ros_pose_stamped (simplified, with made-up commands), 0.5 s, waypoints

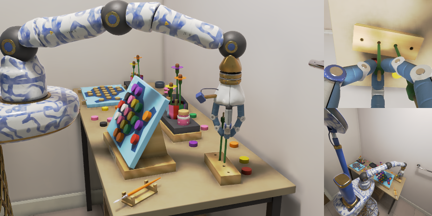R 614 -328 136, -1 1 -100, 43 90 1, 8, tips 0 -11 146, 11 7 146, -10 6 146. Base. Camera 146 -1253 535, 27 91 -30, 96 -29 -1
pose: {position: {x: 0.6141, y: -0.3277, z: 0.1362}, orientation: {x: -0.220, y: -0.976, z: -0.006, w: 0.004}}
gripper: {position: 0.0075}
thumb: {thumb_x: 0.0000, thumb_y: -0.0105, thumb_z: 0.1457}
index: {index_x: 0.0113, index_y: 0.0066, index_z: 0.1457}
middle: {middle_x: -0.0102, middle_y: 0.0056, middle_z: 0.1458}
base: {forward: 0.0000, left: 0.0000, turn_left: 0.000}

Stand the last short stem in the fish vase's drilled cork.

pose: {position: {x: 0.6059, y: -0.3044, z: 0.2747}, orientation: {x: -0.233, y: -0.973, z: -0.005, w: 0.002}}
gripper: {position: 0.0000}
thumb: {thumb_x: 0.0000, thumb_y: 0.0062, thumb_z: 0.1359}
index: {index_x: -0.0104, index_y: -0.0057, index_z: 0.1308}
middle: {middle_x: 0.0104, middle_y: -0.0060, middle_z: 0.1314}
base: {forward: 0.0001, left: -0.0001, turn_left: 0.000}
